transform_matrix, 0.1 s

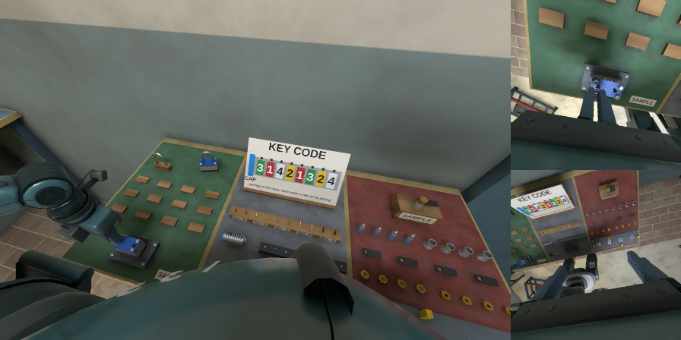R 336 -245 1371, 0 0 -100, 0 -100 0, 110. L 223 407 936, 1 0 -100, -1 -100 0, 8. Base. Head 14 48. Camera 105 19 1410, 65 16 -74, 24 -97 0
right matrix: 1.000 -0.001 0.001 0.336 -0.001 -1.000 0.001 -0.245 0.001 -0.001 -1.000 1.371; gripper: 0.110
left matrix: 1.000 -0.007 0.009 0.223 -0.007 -1.000 -0.003 0.407 0.009 0.003 -1.000 0.936; gripper: 0.008
base: 0.000 0.000 0.000
head: 0.246 0.837

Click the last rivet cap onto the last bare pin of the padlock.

left matrix: 1.000 -0.006 0.006 0.213 -0.006 -1.000 -0.002 0.411 0.006 0.002 -1.000 0.929; gripper: 0.000
head: 0.245 0.836
